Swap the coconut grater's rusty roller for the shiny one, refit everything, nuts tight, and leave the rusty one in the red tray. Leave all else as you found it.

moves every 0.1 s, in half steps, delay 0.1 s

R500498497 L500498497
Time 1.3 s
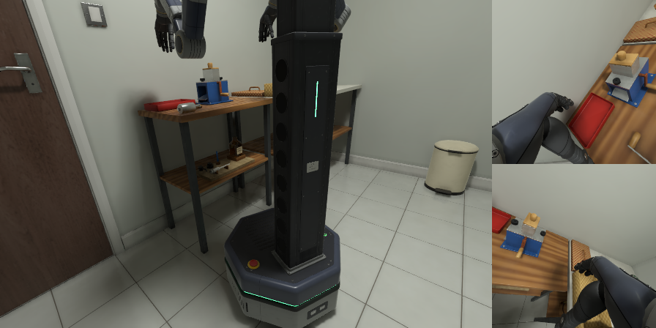C522 R529459577500600500457500590096t515488623i521606624m504606625r487607622l472604602e607448546 L414467543500600500543500409096t515512623i521394624m504394625r487393622l472396602e452473477

hold
Li501500500r500511501l500502501
L501500499i502500500m501500500r500542494l502524507
R501500499 Li502500500m502500500r502563467l506554496
Lr503551448l507561468
Ll505539455
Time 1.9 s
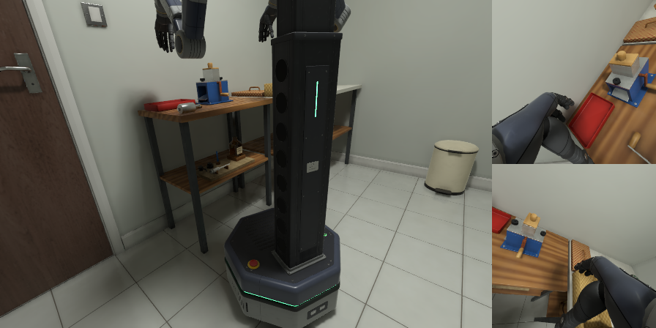C522 R529459577500600500457500590096t515488623i521606624m504606625r487607622l472604602e607448546 L414467543500600500543500409096t515512623i523395624m505394625r488437614l474423609e452473477

Ll501511465
Ll500499483
Lr500500495
Ll501500497
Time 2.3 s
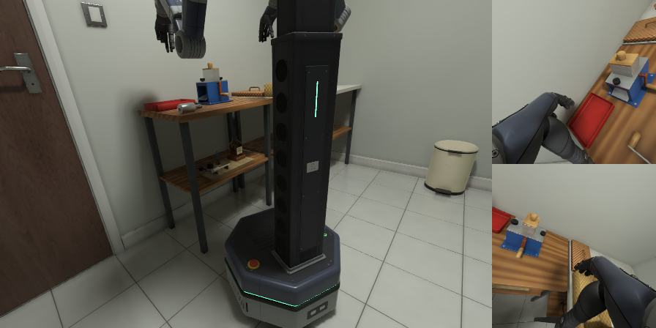C522 R529459577500600500457500590096t515488623i521606624m504606625r487607622l472604602e607448546 L414467543500600500543500409096t515512623i523394624m506394625r490460571l478461563e452473477

Ri501500500r500489501l500498501
Ri502500500m501500500r500458494l502476507
Ri502500500m502500500r502437467l506446496
Rm502500500r503449447l507439468
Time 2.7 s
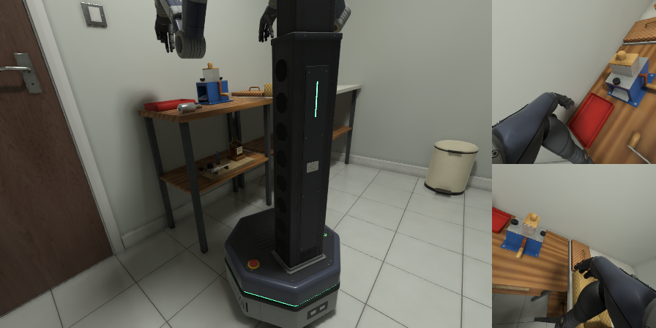C522 R529459577500600500457500590096t515488623i522605624m504606625r487590622l472598605e607448546 L414467543500600500543500409096t515512623i523394624m506394625r490460567l479461560e452473477

Rr502476456l505461455
Rr501496479l501489465
Rl500501483
Rt500501500i501498501m500499500r500501495 Lt500499500i501502501m500501500
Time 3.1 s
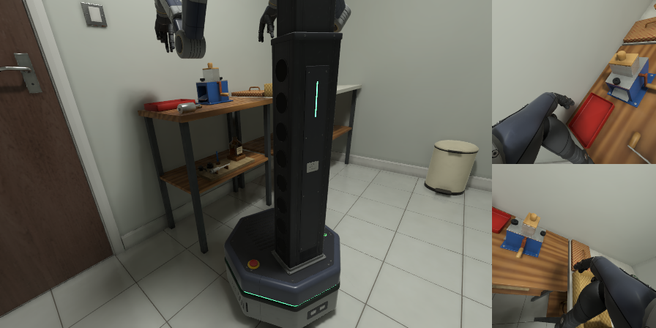C522 R529459577500600500457500590096t515488623i523606624m506606625r490539571l478538566e607448546 L414467543500600500543500409096t515512623i523394624m506394625r490460567l479461560e452473477

R485506502500500503500t500509501i500488501m500491500r500501496l501500497 L517502508503500497500t500491501i501512501m500509500
R461516507499500507500t500511501i500486501m500488500 L544506526505500494500t500488501i500514501m500512500
R440524512498500511500t500515501i500488500m500488500 L565510541508500491500t500486501i500512500m500512500
R429528519498500514500t500512500i500490499m500488500 L579514550509500490500t500489500i500510499m500512500
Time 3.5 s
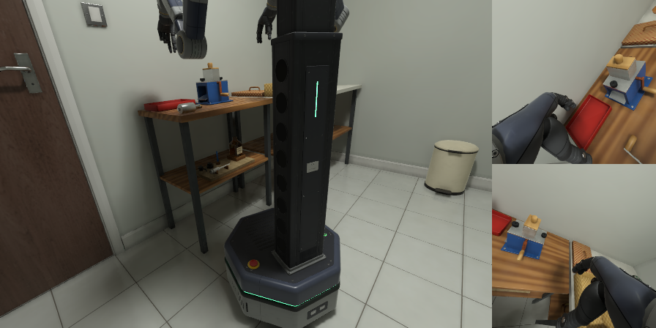C522 R525460578497600499457500590086t515495624i523594626m506599625r490540566l479539560e605449547 L418468546503600502543501409086t515505624i524406626m506402625r490460567l479461560e454474478

R422532520498500517500t500513500i500489500m500488500 L584516553511498488500t500490500i500511500m500512500
R420534519498502517500t500514500i500488500m500488500e459518506 L584514553512498487500t500488500i500512500m500512500
R421532518498502517500t500513500i500488500m500488500e459514506 L584514553512500487500t500488500i500513500m500512500
R421532518498500517500t500510500i500495500m500489500e459516503 L583514552511500488500t500489500i500505500m500511500
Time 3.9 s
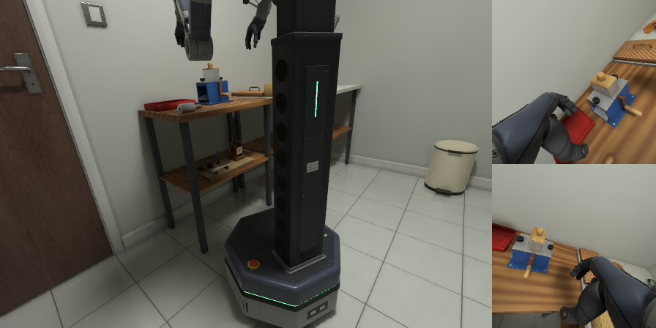C522 R507468583486599497458497591056t515511624i523581625m506584625r490540566l479539560e595453549 L436471558511599510544504410058t515491624i524419625m506416625r490460567l479461560e460476478

R430528517499500516500t500502500i500495500m500495500e463514502 L576512548509500490500t500492500i500505500m500505500
R443522515499502513500t500502500m500496500e469510501 L564510540508500491500t500498500m500504500
R464514507500502508500t500504499i500496499m500497499r500500499l500500499e480508501 L542506525507500493500t500502500i500501500m500501500
R486506501t502522495i499489498m500489497r500500497l500500498 L517502508t501488498i499507499m500508498r500499498l500500499
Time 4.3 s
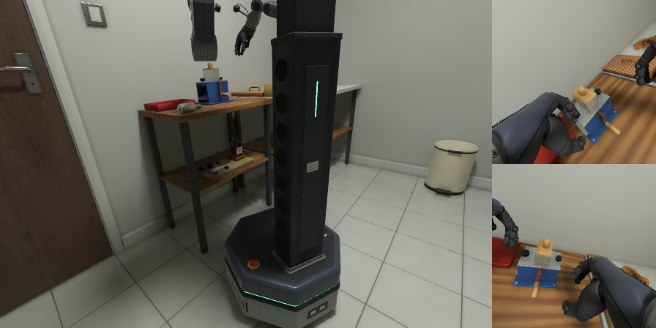C522 R492474587476597495459494591040t515519624i523573625m506574625r490540566l479539560e587455550 L453474570519597516544506410038t515480624i524427625m506426625r490460567l479461560e465476478

Rt500507499i500496500m500496499r500500499l500500499 Lt500499500i500501500m500501500r500499500
Rt500495501i501503501m500502501r500500501l500500501 Lt501487498i499506499m500506499r500499498l500500499
Lt499504501i500497501m501497501r500500501l500500501
Li500497500
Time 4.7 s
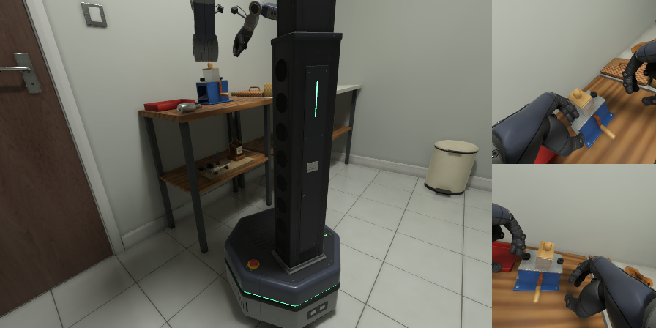C522 R490475587474596496459493591024t516529623i523568625m506568624r490540565l479539559e586456550 L456474571521596518544507411029t516475624i523431625m506430625r490459566l479461559e465476478

Ri500501500 Lm500496501
R500498497 Lt500503500
hold
hold
hold
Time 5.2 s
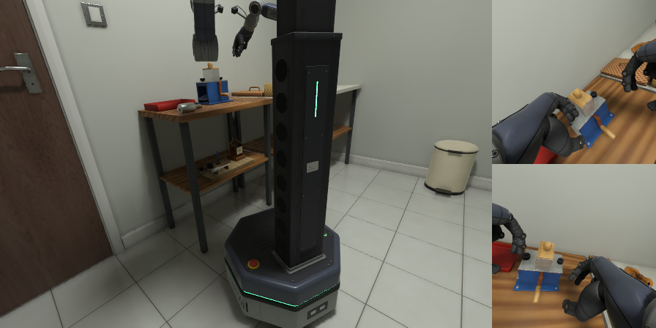C522 R490475587474596496459493591036t515521624i524572625m506572625r490540566l479539560e586456550 L455474571521596518544507411035t515478624i523428625m506428626r490460566l479461560e465476478

L500498497 B501499501
B504493508
R501498499 B509482519
B515470532
R507502507499500501500 B521461543
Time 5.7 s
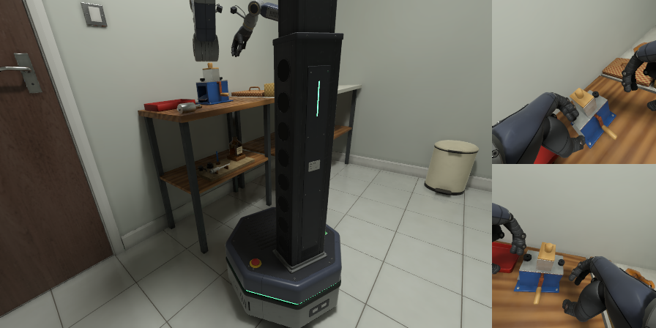C522 R488474588475597495457493590036t515521624i524572625m506572625r490540566l479539560e586456554 L454474571520596519546507412036t515479624i523428625m506428626r490460566l479461560e467476480

B526454551
B529449557
B531446560
B530447559
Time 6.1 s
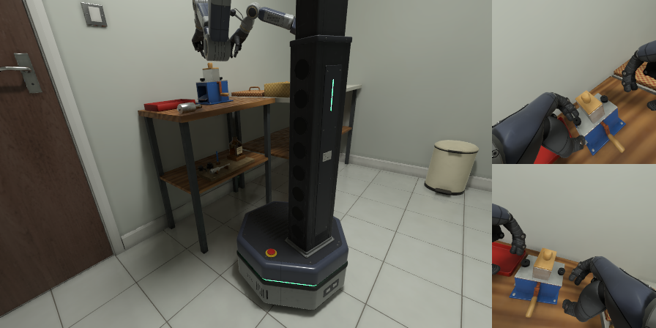C522 R481475600475596491444493582036t515521624i524572625m506572625r490540566l479539560e583456580 L450474578517596521559507420036t515479624i523428625m506428626r490460566l479461560e476476488

B528451555
B525457548
B520465539
B513475529
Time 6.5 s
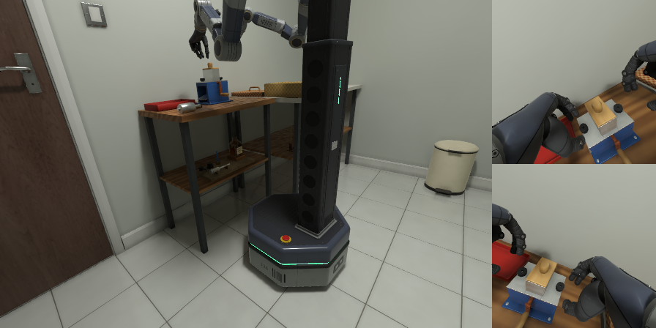C522 R471475611477596487431493572036t515521624i524572625m506572625r490540566l479539560e574456608 L444474584513596524572507431036t515479624i523428625m506428626r490460566l479461560e485476499

B507486516
hold
hold
hold
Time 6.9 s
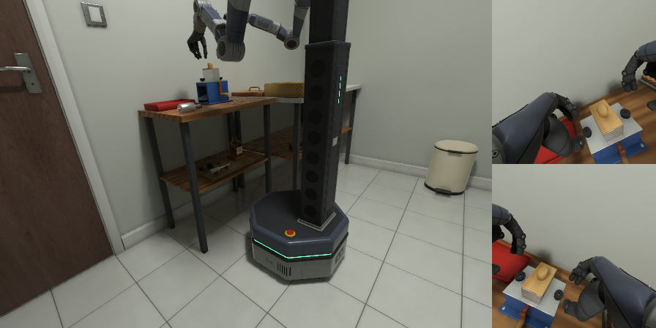C522 R467475613478596485427493568036t515521624i524572625m506572625r490540566l479539560e570456616 L442474585512596524576507435036t515479624i523428625m506428626r490460566l479461560e487477503

hold
hold
hold
hold
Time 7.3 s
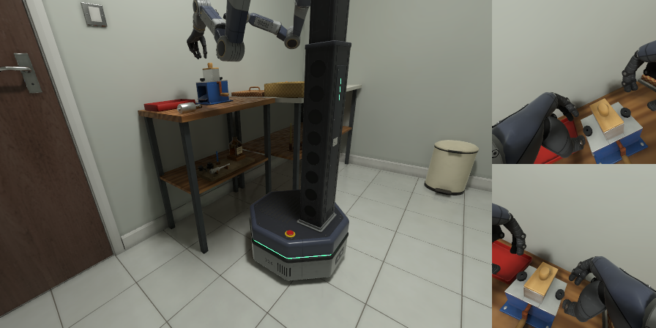C522 R467475613478596486427493568036t515521624i524572625m506572625r490540566l479539560e570456616 L441474584512596524576507435036t515479624i523428625m506428626r490460566l479461560e487476503

hold
hold
R501498496
R493514502 L497510503
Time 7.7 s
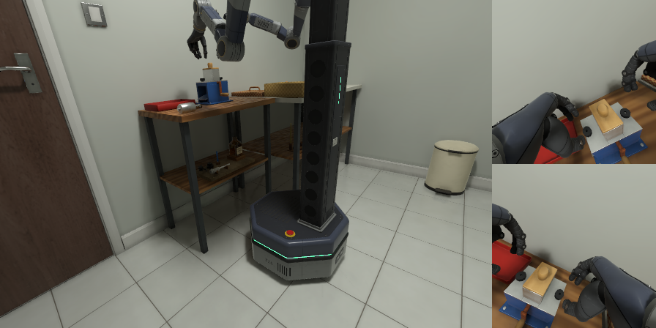C522 R467474613478596485427493568036t515521624i524572625m506572625r490540566l479539560e570456616 L442474584512596524576507435036t515479624i523428625m506428626r490460566l479461560e487476503

R481544509 L491532510
R472566513 L484552518
R472576513 L481566521
R479574508e495514485 L484568518
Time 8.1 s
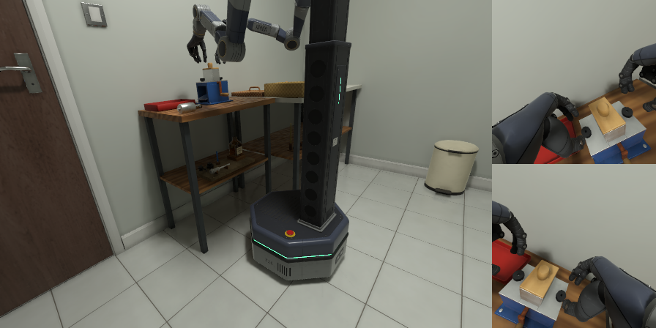C522 R463483615478596485427494568036t515521624i524572625m506572625r490540566l479539560e569458614 L440481587512596524576507435036t515479624i523428625m506428626r490460566l479461560e488477502

R489562503501498501500e500512489 L491558510
R496552502e501514487 L496546504
R499550499e502514486 L500542503
R500538500 L499542501
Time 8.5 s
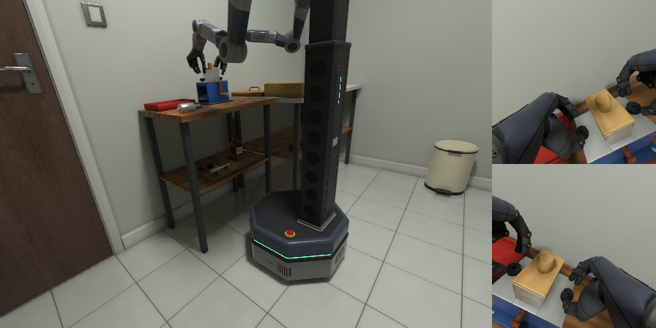C522 R460498616478596485426493567036t515521624i524572625m506572625r490540566l479539560e569462611 L437494590512596524576507435036t515479624i523428625m506428626r490460566l479461560e490478500

R501518499 L500540500
L501530499
L501514499
hold
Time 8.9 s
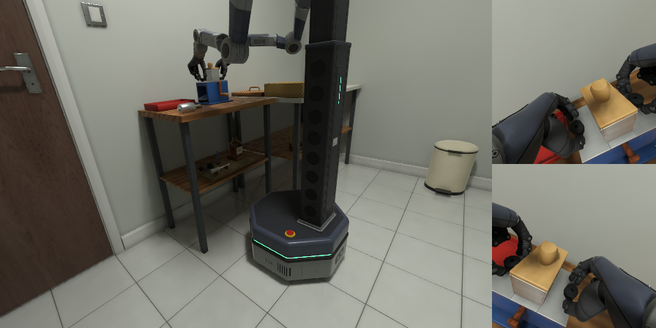C522 R459503616478596486426493567036t515521624i524572625m506572625r490540566l479539560e569463609 L437503590512596524576507435036t515479624i523428625m506428626r490460566l479461560e491479498

hold
hold
hold
R497498521 L498500520
R492498541500502500500 L496500540
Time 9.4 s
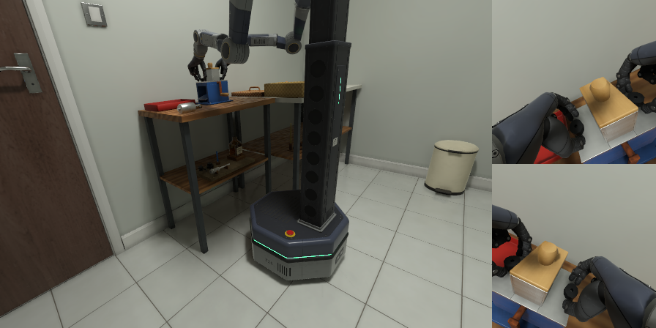C522 R459503617478596485426493567036t515521624i524572625m506572625r490540566l479539560e569463609 L436503591512596524576507435036t515479624i523428625m506428626r490460566l479461560e491479498

R483498542 L486500542
R473500535t499507499 L472500534t501495500
R463500517t500512499 L460500514t500492500
R457500493t503512499 L456500492t498491499
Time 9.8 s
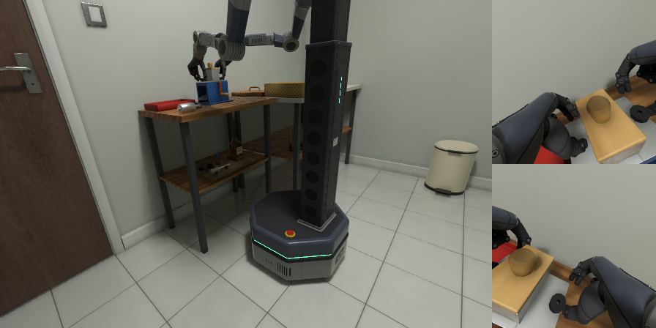C522 R456503625478596486427493568042t512515624i524572625m506572625r490540566l479539560e566460612 L433503599513596524576506435041t518484625i523428625m506428626r490460566l479461560e487476504

R469498469t504509500 L465500468t495491499
R487496452t504504500e487502496 L484500453500500500500t493496499
R509496451t504500501 L509500451t492502500
R528498461t504494501 L531500463t494506500
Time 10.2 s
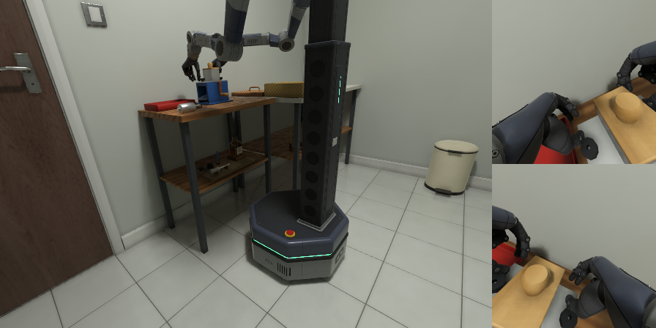C522 R450503620478596486427493568026t515531623i524572625m506572625r490540566l479539560e561459612 L427503594512596524576506436028t516471623i523428625m506428626r490460566l479461560e485476504

R542502481t501491502 L540496486t498506501
R544502505t498489502 L541498508t500506501
R532502527t495489501 L531498528t503506501
R519504542t492492500 L514500540t506504501
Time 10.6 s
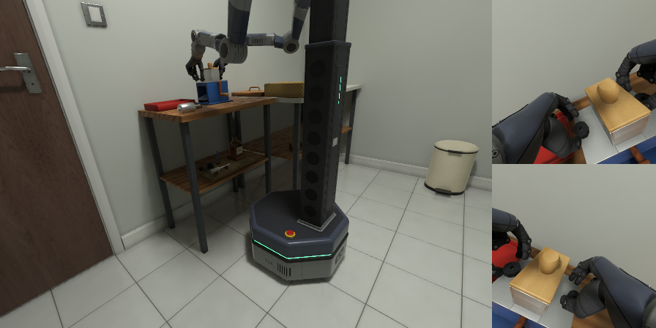C522 R457502617477596486427493567035t523522625i524572625m506572625r490540566l479539560e566462610 L434503591512596524576507435036t508479624i523428625m506428626r490460566l479461560e490479499

R498502547t490498499 L493500543t508500501
R476500541t490505499 L475500536t509494500
R461500519t493511499e464476513 L460500517t506490500
R459500492t499512499 L454498493t502488499
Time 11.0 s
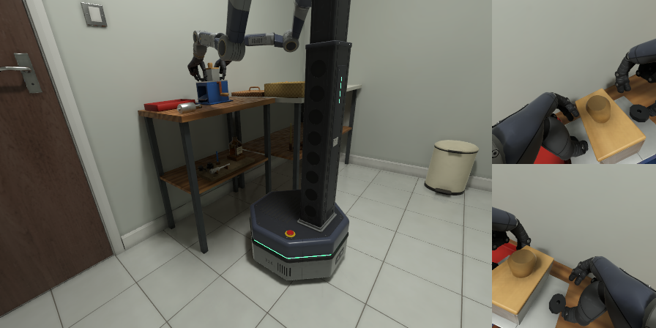C522 R456503625478596485427493568044t511513624i524572625m506572625r490540566l479539560e566460612 L434503599513596524575506435044t518487625i523428625m506428626r490460566l479461560e487476504

R472498469t501509500 L465498468t498489499
R490496455t504505500 L482498454t493493499
R512496451t506501501 L508500453t491500500
R529500456t507494502 L528502461t492505501
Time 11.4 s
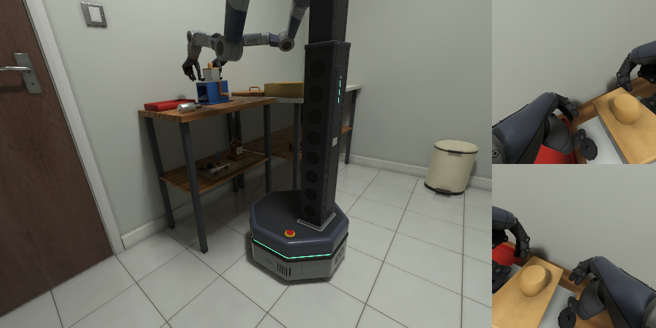C522 R450502621477596486427493568025t509532622i524572625m506572625r490540566l479539560e561459612 L427502594512596524576507435026t520469623i523428625m506428626r490460566l479461560e485476504

R543504477t505488503 L542502481t494510501
R547504502t501484503 L544500505t498512502
R537504528t497484502e526498507 L534498528t501512502
R520504543t494489501 L520500543t506509502
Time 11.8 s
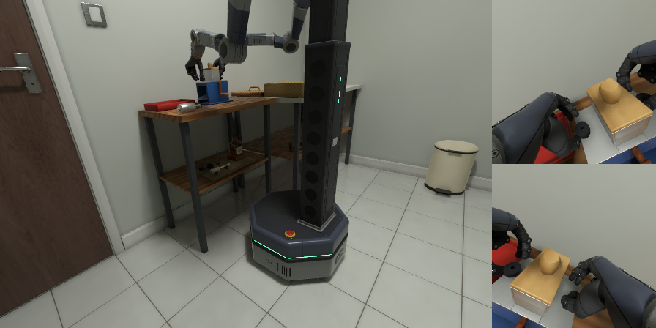C522 R457502617477596486427493567035t522523625i524572625m506572625r490540566l479539560e566462609 L434503590512596524576507435034t507477623i523428625m506428626r490460566l479461560e490478499

R498502547t492496500 L495500544t509503501
R475502539t492503499 L472500537t508497500
R463500517t494509499 L458498516t506493500
R459498492t499513499 L456496492t502491499
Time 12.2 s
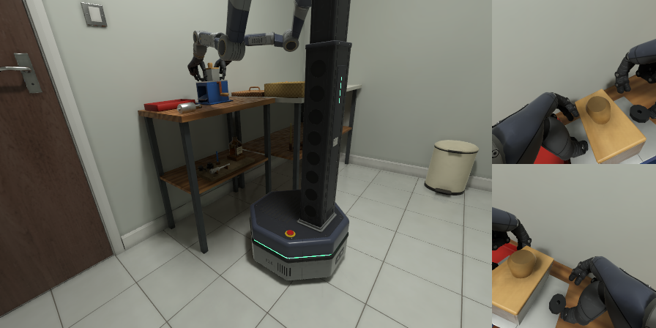C522 R456503625478596485427493568048t511509625i524572625m506572625r490540566l479539560e566459612 L433503599513596524575506435045t518488625i523428625m506428626r490460566l479461560e487476505

R470498470t503512500 L465496468t497490499
R487496455t506509500 L480498451t493493499
R509496449t508504500 L505502450t491499500
R528498455t508497501e521516492 L529504459t490505501
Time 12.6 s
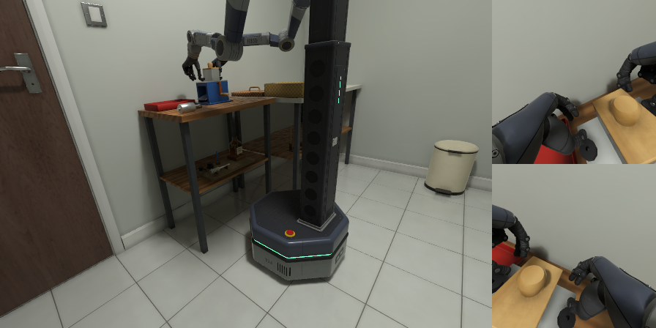C522 R450502621477596486427493568027t510530623i524572625m506572625r490540566l479539560e561459612 L427502594512596525576507436027t521470623i523428625m506428626r490460566l479461560e485476504

R543504477t506490502e534514496 L543504480t492510502
R547504502t501487503 L547500505t496512502
R538504527t497487502 L535498530t500511502
R519502544t494490501 L517500543t504508501
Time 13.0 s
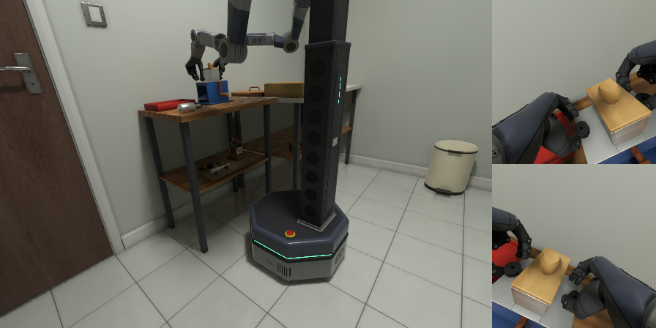C522 R457502617477596486426493567034t522524624i524572625m506572625r490540566l479539560e566462610 L435502591512596524576507435035t508478624i523428625m506428626r490460566l479461560e490478499

R496502548t492496500 L492500544t507503501
R476502541t491504499 L472500534t508497500
R463502517t494511499 L460498514t506492500
R457500493t499514499 L453498492t502490499
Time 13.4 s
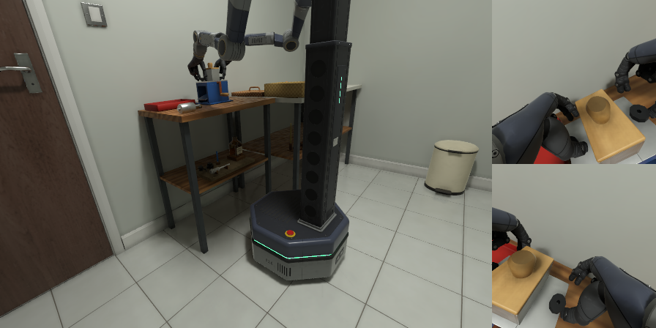C522 R456502625478596485427493568047t511510624i524572625m506572625r490540566l479539560e566459612 L434503599513596524575506435046t517489625i523428625m506428626r490460566l479461560e487476504

R470498470t503512500 L463496469t498489499
R487496455t505508500e488502495 L478498453t492491499
R509496449t507503501e505508494 L505500450t490498500
R528498452t508496501 L529502456t489504501
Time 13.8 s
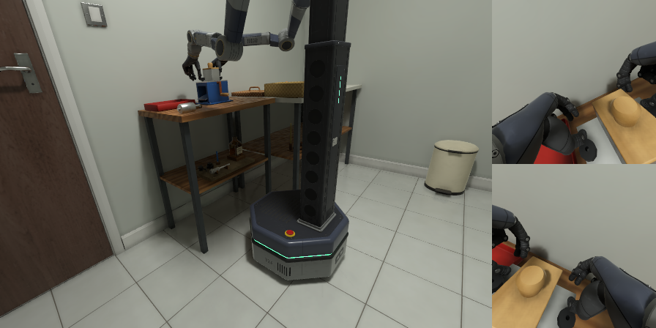C522 R450502621477596486427493568026t510531622i524572625m506572625r490540566l479539560e561458612 L427502594512596525576507436027t521470623i523428625m506428626r490460566l479461560e485476504

R547502473t505489502 L547502475t493510502
R556504492t501486502 L554500495t497511502
R540504504t497487502 L536498506t500509501
R516502506t496491501 L512500505t503503500
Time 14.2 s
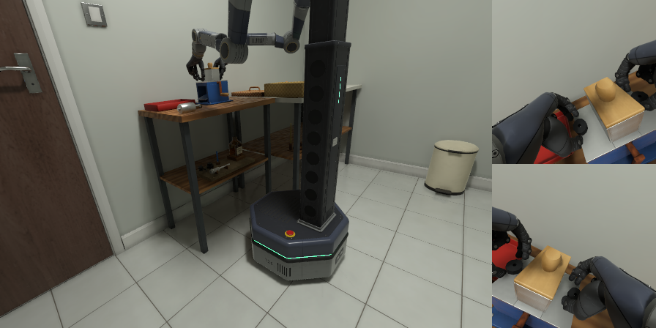C522 R458502616477596486427493568034t519523624i524572625m506572625r490540566l479539560e567462610 L436502590512596524576507435035t511478624i523428625m506428626r490460566l479461560e491479498

Rt497499500 Lt504500500
Rt498502500
Lt502499500
hold
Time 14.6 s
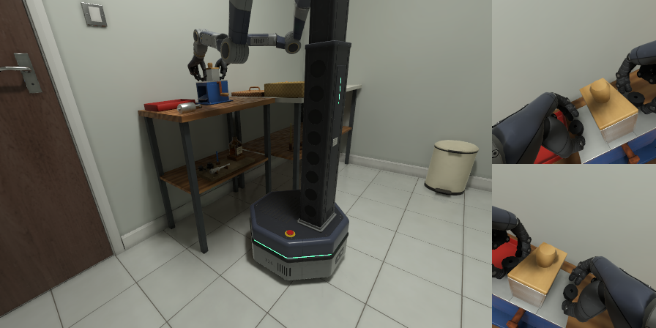C522 R459502617478596486427493568037t515520625i524572625m506572625r490540566l479539560e569463609 L436502591512596524576506435036t515479624i523428625m506428626r490460566l479461560e491479498

R506496497t500501500 L504496496
hold
R503498497
hold
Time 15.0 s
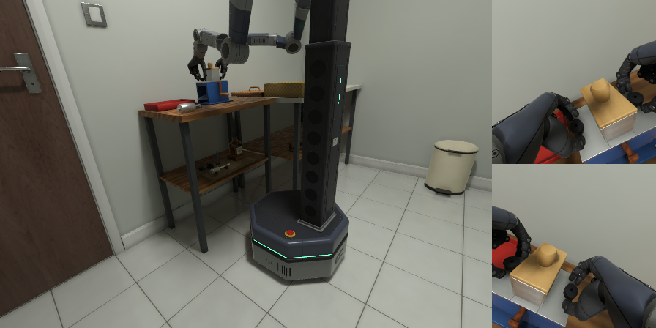C522 R459502616478596486427493568036t515521625i524572625m506572625r490540566l479539560e569463609 L437502590512596524576507435036t515479624i523428625m506428626r490460566l479461560e491479498

hold
hold
R498498520 L501498520
R495498541 L496498540
R483498542 L483498542
